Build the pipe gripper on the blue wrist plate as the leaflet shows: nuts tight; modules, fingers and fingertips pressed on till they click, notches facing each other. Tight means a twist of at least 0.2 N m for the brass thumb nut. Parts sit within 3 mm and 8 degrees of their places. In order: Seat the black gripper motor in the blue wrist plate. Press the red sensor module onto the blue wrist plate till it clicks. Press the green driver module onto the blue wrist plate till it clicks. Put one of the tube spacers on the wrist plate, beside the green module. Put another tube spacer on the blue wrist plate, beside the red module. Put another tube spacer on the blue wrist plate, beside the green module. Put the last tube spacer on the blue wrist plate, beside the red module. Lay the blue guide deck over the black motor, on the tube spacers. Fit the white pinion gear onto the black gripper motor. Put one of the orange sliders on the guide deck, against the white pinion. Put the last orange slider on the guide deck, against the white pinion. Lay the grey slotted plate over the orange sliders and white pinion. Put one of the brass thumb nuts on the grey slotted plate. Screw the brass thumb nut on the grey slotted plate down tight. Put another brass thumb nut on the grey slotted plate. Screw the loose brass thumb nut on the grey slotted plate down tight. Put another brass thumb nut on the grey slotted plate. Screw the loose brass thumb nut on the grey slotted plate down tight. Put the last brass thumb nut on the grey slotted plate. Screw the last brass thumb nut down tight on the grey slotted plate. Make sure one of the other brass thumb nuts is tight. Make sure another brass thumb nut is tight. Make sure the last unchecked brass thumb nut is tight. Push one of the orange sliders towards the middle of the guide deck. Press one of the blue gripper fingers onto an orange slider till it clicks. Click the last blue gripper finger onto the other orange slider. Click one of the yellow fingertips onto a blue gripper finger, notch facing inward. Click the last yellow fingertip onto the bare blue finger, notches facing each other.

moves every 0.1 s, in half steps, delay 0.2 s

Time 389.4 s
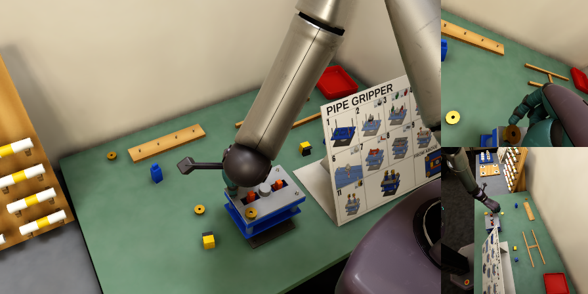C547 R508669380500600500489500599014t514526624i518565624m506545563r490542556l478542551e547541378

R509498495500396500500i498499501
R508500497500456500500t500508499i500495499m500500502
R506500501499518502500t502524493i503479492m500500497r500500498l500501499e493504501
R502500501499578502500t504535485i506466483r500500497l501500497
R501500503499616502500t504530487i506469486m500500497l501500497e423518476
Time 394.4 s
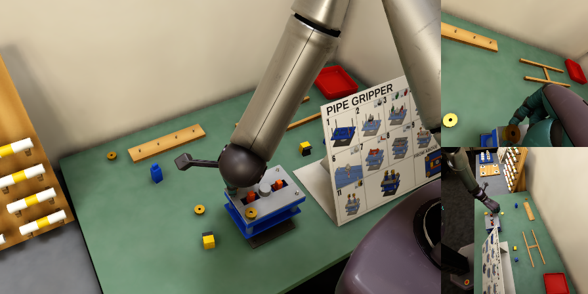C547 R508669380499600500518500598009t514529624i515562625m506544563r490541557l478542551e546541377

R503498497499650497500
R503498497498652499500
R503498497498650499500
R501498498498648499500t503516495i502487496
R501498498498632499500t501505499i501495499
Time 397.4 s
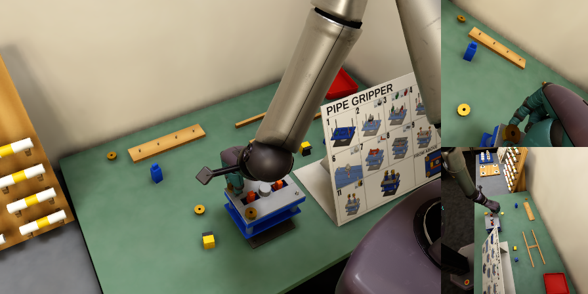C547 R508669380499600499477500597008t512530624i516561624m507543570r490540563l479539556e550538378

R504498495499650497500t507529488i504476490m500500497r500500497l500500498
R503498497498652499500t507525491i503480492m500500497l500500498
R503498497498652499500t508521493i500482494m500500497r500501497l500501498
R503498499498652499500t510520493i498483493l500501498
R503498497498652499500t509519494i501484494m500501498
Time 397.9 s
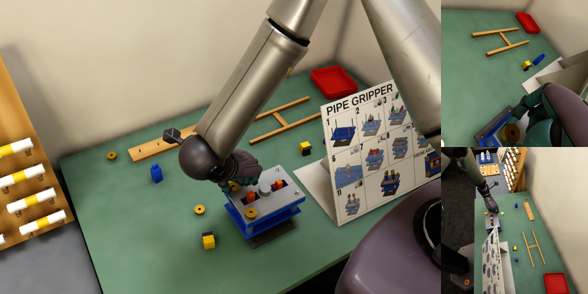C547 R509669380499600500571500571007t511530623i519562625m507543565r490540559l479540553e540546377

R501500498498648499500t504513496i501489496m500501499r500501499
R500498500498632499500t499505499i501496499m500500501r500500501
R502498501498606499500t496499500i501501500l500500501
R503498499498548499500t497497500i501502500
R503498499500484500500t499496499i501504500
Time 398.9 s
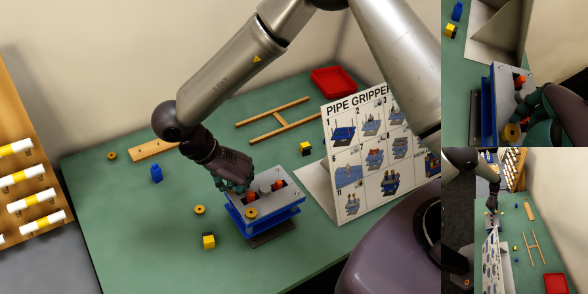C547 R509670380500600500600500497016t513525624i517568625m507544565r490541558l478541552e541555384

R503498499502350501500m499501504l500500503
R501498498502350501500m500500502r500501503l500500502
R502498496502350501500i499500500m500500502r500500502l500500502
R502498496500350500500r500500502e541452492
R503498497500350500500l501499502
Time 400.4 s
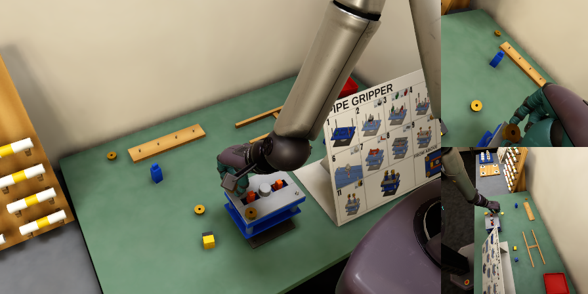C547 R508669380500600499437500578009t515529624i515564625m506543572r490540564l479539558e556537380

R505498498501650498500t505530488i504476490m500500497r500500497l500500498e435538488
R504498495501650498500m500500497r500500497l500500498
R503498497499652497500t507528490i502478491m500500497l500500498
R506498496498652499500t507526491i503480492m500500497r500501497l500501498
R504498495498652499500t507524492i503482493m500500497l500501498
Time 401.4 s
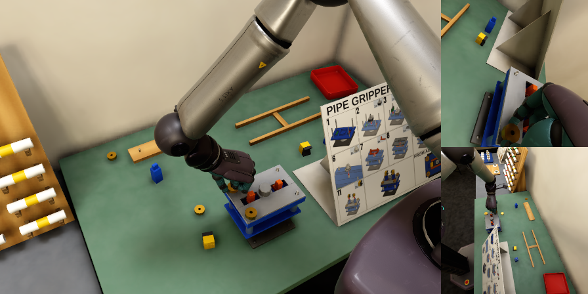C547 R509670380499600501599500516009t516530624i516563625m506544563r490541557l478541552e540552380

R503498499498572499500t499497500i501502500
Rt500496500i501503500
R502500501499516502500
Rt500497500i500501500m500500501r500500501l501500501
Rt501499500i499501500m500500505r499500503l500500503
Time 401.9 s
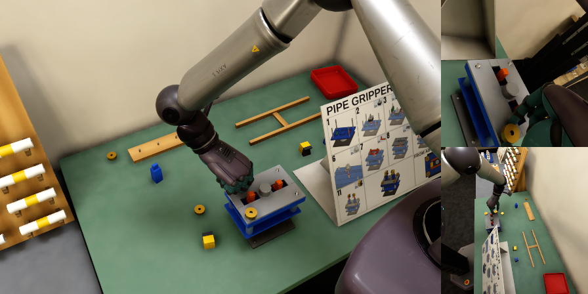C547 R509669380501600500591499458014t514526624i517566625m506543564r491540558l478540552e544556386

Ri498502500m500500506r499499504
R503498499500494500500m500500506r499500502l500500503
R503498499500472500500r500500502
R503498499500442500500r500500502
R501498498500408500500
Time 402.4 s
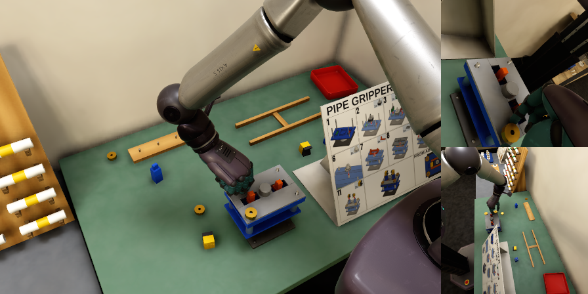C547 R509670380500600500590500457016t515524624i516568625m506543570r490540561l478540556e545557387

R501498498502380501500r500500502l500499501
R501498498502362501500
R503498499502354501500
R502498501502352501500
R503498499501352498500l501500500
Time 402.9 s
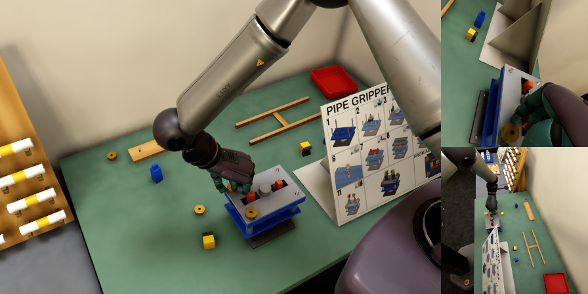C547 R509670380499600500597501526017t515524624i515569625m506543572r490540564l478539557e540553382

R501498498501352498500
R502498496500350500500l501500501
R501498498502350501500m500500501r500500501l500500501
R503498497502350501500m500500502l500500501e554458502
R504498495500352500500l500500501
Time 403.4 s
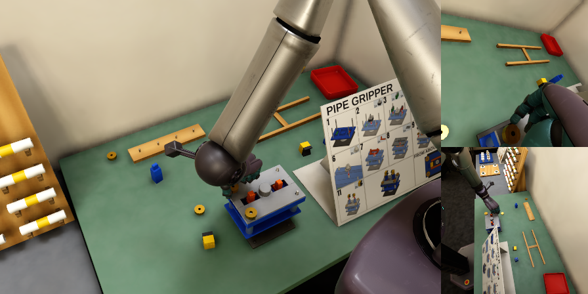C547 R508670380500600500539500592017t515524624i515569625m506543572r490540564l479539558e541543376

R505498494500354500500t500504500i500496500m500501502r500500501l500500501
R507498494500370500500e593486542
R509500495500396500500t500504500i500496500
R510500498499456502500t500499500i500499500
R504500500499518502500t500510497i501489497m500500499r500501499l500500499
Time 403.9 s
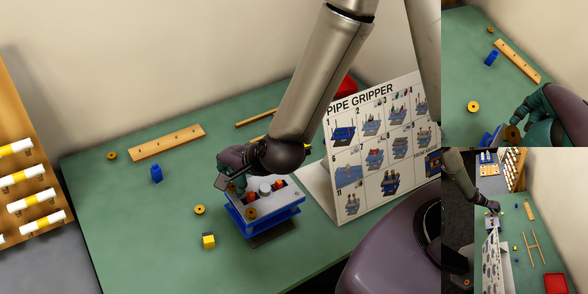C547 R508669380500600500437500578013t515527624i516566625m507544574r490540566l479539559e554536378

R502500501499578502500t502525491i504475490m500500497r500500497l500500497
R500500500499616502500t504536484i506464482l501500497e416510462
R502498501500638500500i506466483m500500497r500500497
R504498500500648500500t507535484i505468484m500500497r500500497l501501498e426528475
R504498500501652498500t510533486i504471486m500500497r500500497l501501498
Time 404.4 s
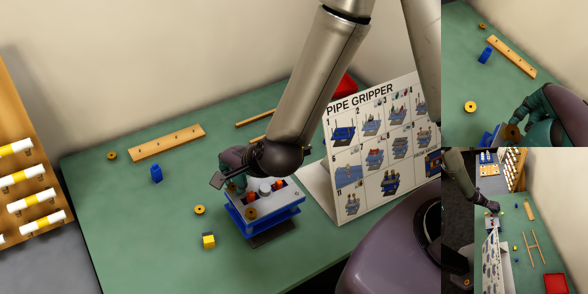C547 R508670380499600500459500591008t511530623i517562624m507544572r490540563l479539557e552537377

R505498498499652497500t511530488i503475489m500500497r500500497l500500498
R506498496499652497500t511527490i503478491m500500497r500500497l500500498
R504500495498652499500t510523492i501482493m500500497l500500498
R503500497498652499500t510520494i499484494m500500497r500501498l500501498
R502500496498652499500t510519494i499485494m500500497
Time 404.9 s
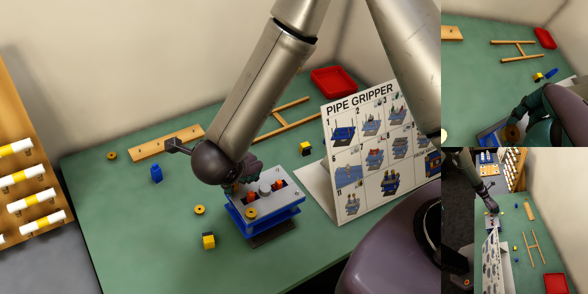C547 R509669380499600500555500584008t511530623i520561625m507544567r490540559l479540553e540543375

R503498497498652499500t508518494i502486495m500501498l500501499
R501498498498650499500t504513497i501490497
R502498501498634499500t499504499i500496499m500500501
R502500501498608499500t497499500i500501500l500499500
R502500501498548499500t498497500i500503500
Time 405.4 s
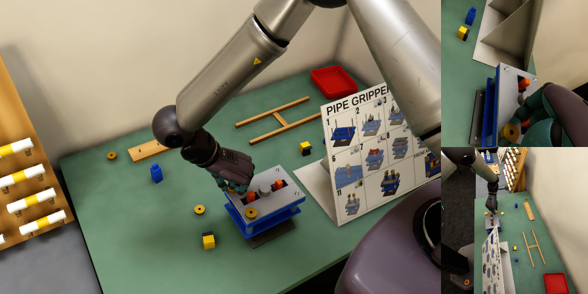C547 R509670380499600500600501508010t517529624i516563625m507545563r491541557l478541552e540552381

R501500498500486500500t500496500i500503500
R501498498500424500500
R501498498500386500500
R503498499500364500500i500501500
R500498500500356500500
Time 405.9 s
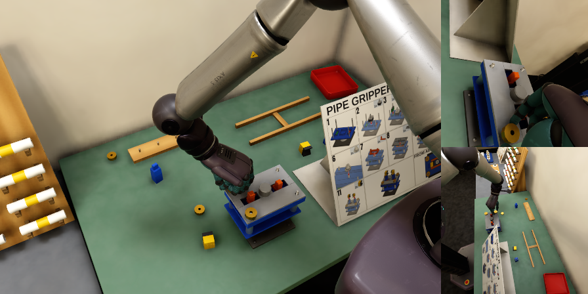C547 R509670380500600500599500489016t514525624i515567625m507544565r491541557l478540552e541555384

R501498498502352501500i501501500
R501498498502352501500
R501498498502350501500t500499500m500500501r500500501l500500501
R503498499500350500500i499500500m500499503r500500502
R503498497500350500500m500499504r500500503l501499503e539456491
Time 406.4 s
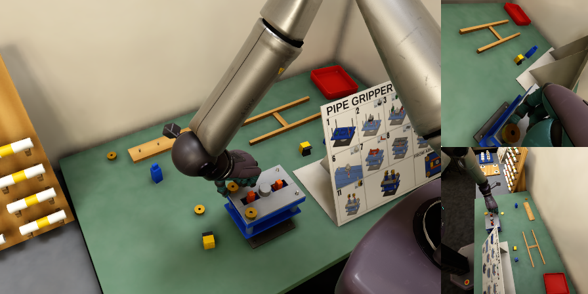C547 R509670380500600500564500576017t514524624i516568625m507544565r491541557l478540552e539546376

R503498497500352500500t501500500m500499505r500500504l501499504
R504498495500352500500i500501500m500500502r499500504l500499503e570470520
R505498494500354500500t501504501i500497501m499501505r499500506l500500505
R507500494500370500500r500500504
R509498495499396502500t500504500i500496500
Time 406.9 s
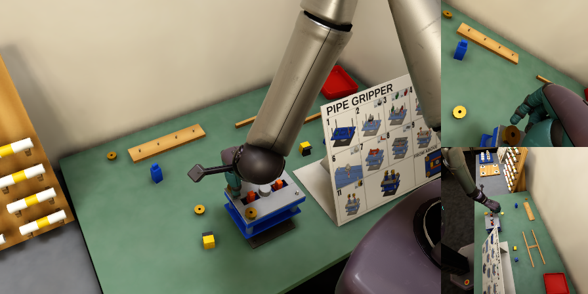C547 R508670380500600500469500595017t515524624i515568625m507543570r490540563l478539556e546538375

R507500499499456502500t500504499i500496499
R506500501499518502500t500512496i501487496m500500499r500500498l500500498e492502499
R503500503499578502500t501520494i503478493m500500497r500500497
R501498503501616503500t502526490i505471488l501500497e419510461
R502498501502638501500t503524491i505475490m500500497r500500497
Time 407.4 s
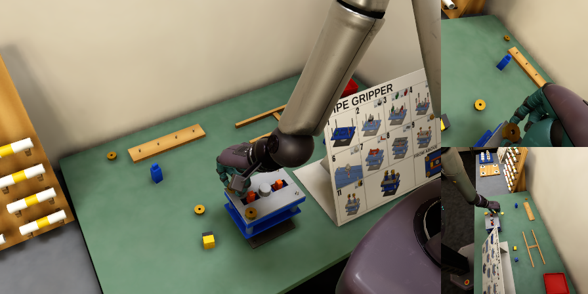C547 R509670380500600500432500574010t516530624i515565625m506544573r490541565l478539558e557536379

R504498500501646498500i504477491m500500497r500500497l501501498e423528472
R503498499501650498500t506524492i501479492m500500497r500500497l501500498
R503498497499652497500t509524492m500500497r500500497l500500498
R505498498498652499500t509523493i500482493m500500497l500500498
R504498495498652499500t509519494i501485495m500500497r500501497l500500498
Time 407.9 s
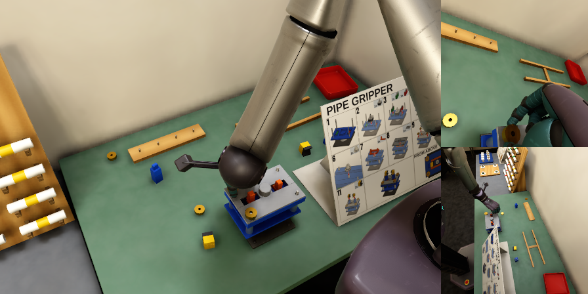C547 R508670380499600500518500598008t511529624i518561625m506544568r490540560l479540555e543539374

R504500495498650499500t507516495i501488496m500500497l500501498
R502500496498650499500t504514496i501491497m500501498
R501500498498650499500t502512497i501491497m500501498r499501499l500501499
R501500498498648499500t501509498i501493498
R501500498497634501500t500503499i500497499m500499500r500500499
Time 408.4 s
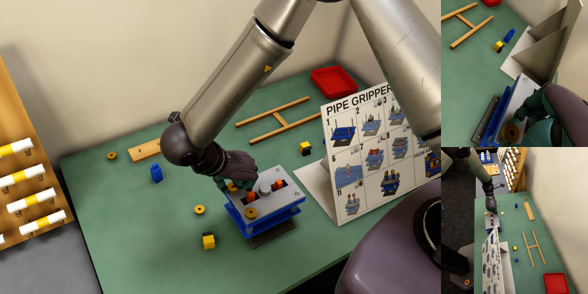C547 R509670380500600501593500537010t517529624i515563625m506545563r491541557l479541552e538548377

R500500500497606501500t500499500i500501500m500499501r501499500l500499500
R500500500499548502500t501497500i500503500
R502500501500484500500t501496500i500504500r500500501
R503500499500424500500
R503498499500384500500
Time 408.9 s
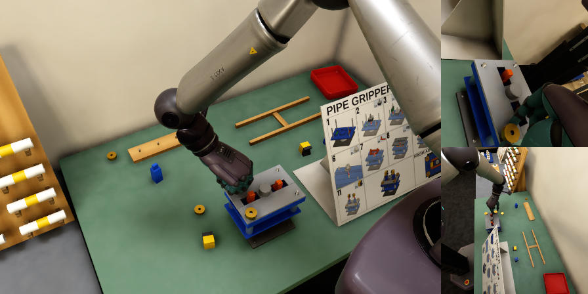C547 R509670380500600500595500467013t517526624i515565625m506544563r491541557l478540552e542555384

R500498500500364500500i500503501
R500498500500354500500
R500500500500352500500
R502500501502352501500
R501500498502352501500
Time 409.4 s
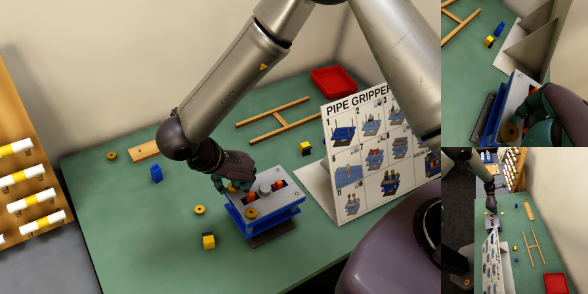C547 R509669380500600500589500545017t517524624i515568626m506544564r491541557l478540552e538550378

R501500498502350501500
R502500496500350500500
R503498497500352500500m500500501l500500501e553460504
R506498496500354500500t499501500m500500503r500500502
R507498494500358500500t498505500i500494500m500500511r499499509l501499508
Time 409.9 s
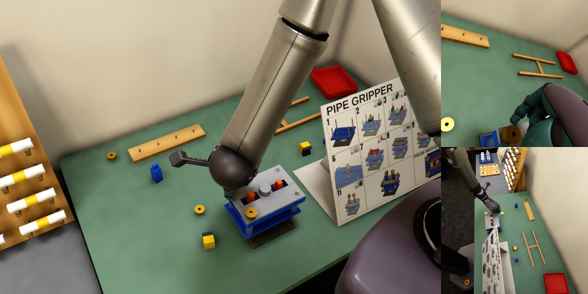C547 R508670380500600500509500600018t518523624i515569626m506544564r491541557l478540552e541540373

R507498494500372500500
R507500494499390502500t498504500m500500506e591498547
R507500499499426502500t499501500r500500501e572504539
R506500501499458502500t500506498i501489497m500500499r500500499l500500499
Rt500514496i503481494m500500497r500500497l500500497
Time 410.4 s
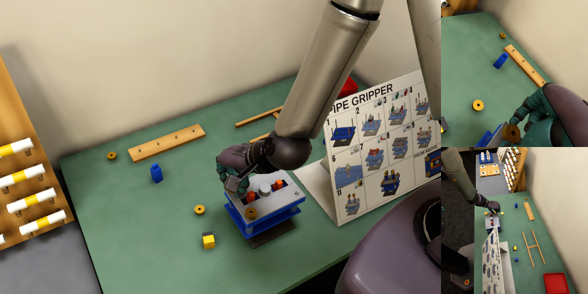C547 R508670379500600500428500569011t516528624i515566626m506544574r490540566l479539560e555535378

Rt501517495i504477492l501500497
Rt500515495m500500497r500500497l501501497
Rt500515496i503480493m500500497r500500497
R504498502500506500500t500513496i502481493m500500497l500500498
R502498501500524500500t500512497i502482494m500500497r500500497l500500498
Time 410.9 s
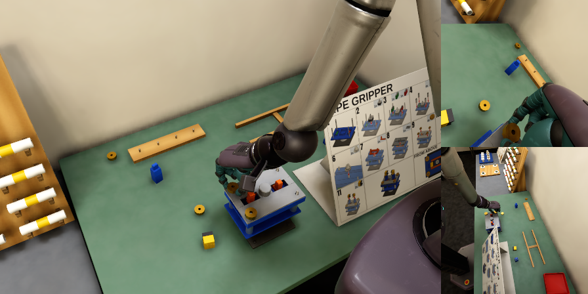C547 R509670379500600500420500560009t516530624i516564626m506544570r490540563l479540556e561536381

R504498502500548500500t500511497i502483495m500500497l500500498
R504498502499578502500t500510497i502484495m500500497r500501497l500501498e437500470
R503498503499602502500t501509497i501485495m500500497l500501498
R503500503500618500500t501508498i501486496m500500497r500501498l500501498
R504500502500626500500m500501498r500501498e424516464
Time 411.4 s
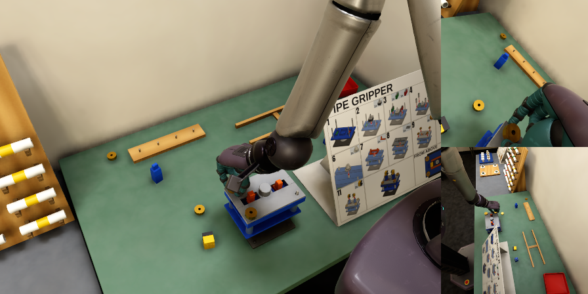C547 R508670379500600500437500578009t515530624i516564626m506544566r490540558l478540553e555535378

R506498501501628498500t501511497l500501499
R505500498501626498500t502512497r500501499
R506500496499626497500t501510498i501489497r500502499
R506500496499624497500t501509498i501492497r500501500
R504500495498612499500t500503499i500497499
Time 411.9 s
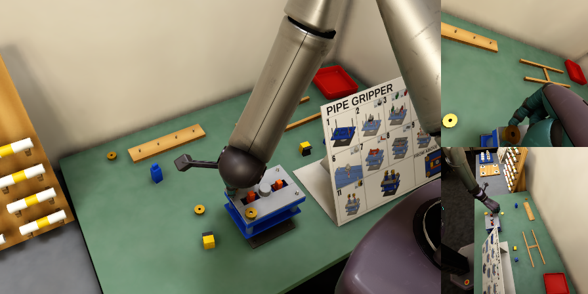C547 R508670380499600500516500599011t516528624i516562626m506545563r490542556l478542551e542539372

R505500494498592499500t500499500i500501500r500499500
R505500494498544499500t501497500i500503500r500499500
R504500495498492499500t501495500i500504500e502502505
R503500497500440500500t500497500e511484496
R503500499500404500500t499500500
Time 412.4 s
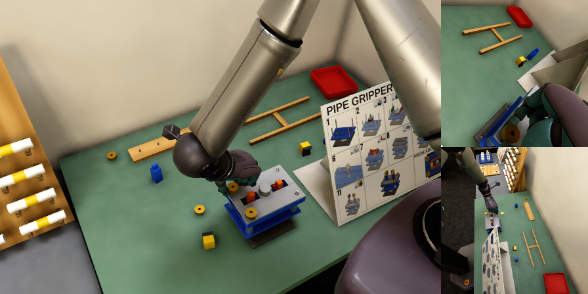C547 R509669380500600500570500571014t516526624i516565626m506545563r490542556l478542551e537544373

R502500501500386500500t500501500
R503500499500378500500t500501500
R503498499500376500500
R503498497500374500500i500502500m500499504r500499502l501498502e551472514
R504498495500374500500
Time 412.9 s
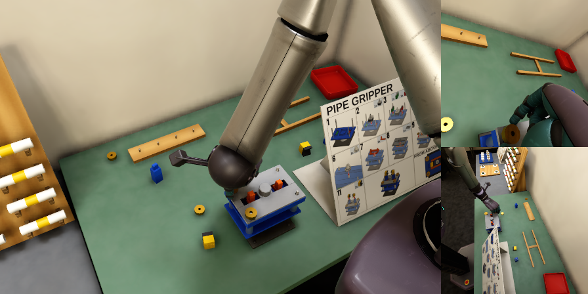C547 R508670380500600500512500599017t516524624i516567626m506545563r490542556l478542551e540540372

R505498494500374500500m500499505l501498502
R507500494499386502500r500500502l500500502
R506500496499404502500m500500503r500500504l500500502
R507500499499436502500i499500500m500500503
R504498500500464500500r500500504l500500502
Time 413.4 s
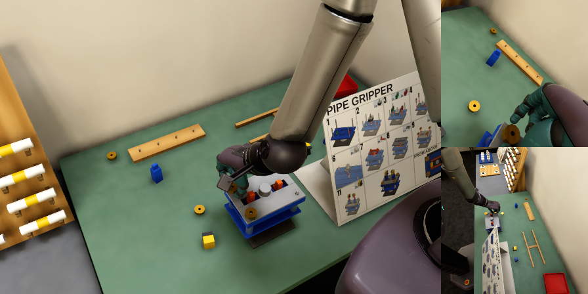C547 R508670380500600500435500576017t516525624i516569626m506543569r490541559l479540554e552535376

Rt499499500r500500502
Rl500500502
Rt499500500m500500501r500500501
Rm500500502r500500502l500500502
R502500501499502502500m500500502
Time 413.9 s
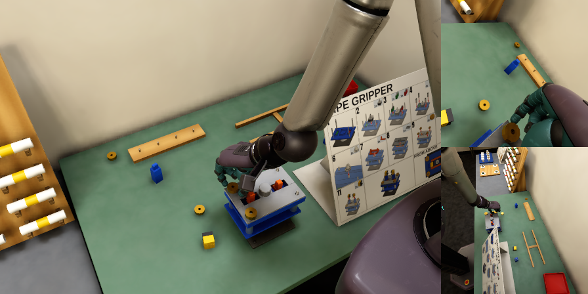C547 R509670380500600500420500560017t515524624i515570626m506543571r490541564l478540557e559535380

R503500499499512502500l500500502e496504500
R503500499499524502500m500501501
R503498499500524500500
R501498498
hold
Rt501504501i500494500r500500501
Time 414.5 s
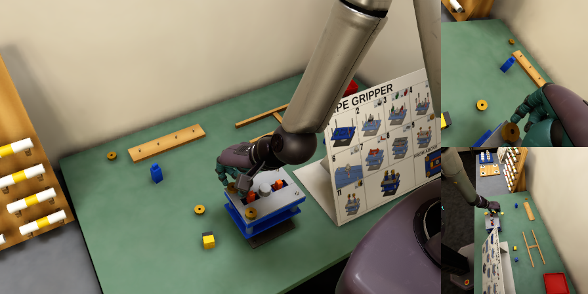C547 R509670380500600500426500567017t514525624i515570626m507544574r490541565l478540559e558535379

hold
Rt500505500i500494500
Rt500506499i500498499
R503500499t500506499
Rt501508498i502489497r500500499l501500500
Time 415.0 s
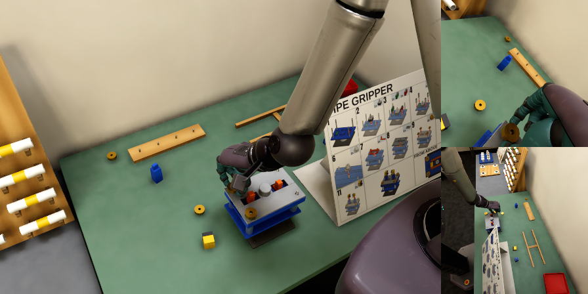C547 R509669380500600500428500569012t515528625i515566626m507544574r490541566l478540559e556535378

Rt502517495i504480494m500500497r500500497l501500498
Rt503525490i505472489
R503500499500502500500m500500497r500500497l501500497
R501500498500516500500m500500497r500500497
R501498498500534500500i504474490m500500497l500500498
R501498498500556500500m500500497r499500497l500500498e455502478
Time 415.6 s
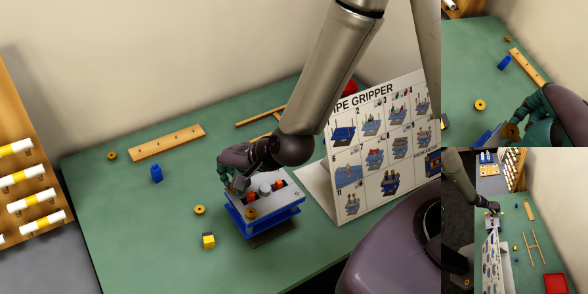C547 R509670380500600500428500569008t515531624i516564625m507544571r491540563l479540557e556535378

R501498498500572500500
R501500498500584500500m500500497r500500497l500501498
R503500499500588500500t507525491m500500497r500501497l500501498
R503498497500590500500
R503498497501592498500t509525491m500501498l500501498e457518483
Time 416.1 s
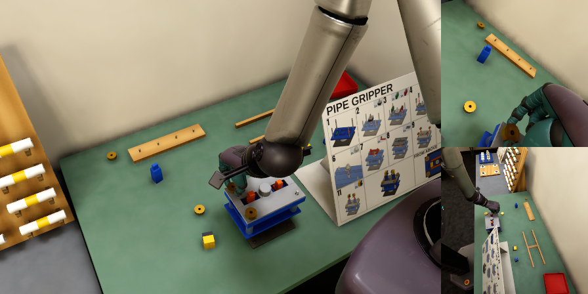C547 R508670380499600500457500590008t511530624i519562625m507544567r490540559l479540554e548535374

R503500497501592498500t510526490m500501498r500501499
R502500496500592500500
R502498496498582499500
R501498498498570499500t510526491r500501499
R501498498498546499500
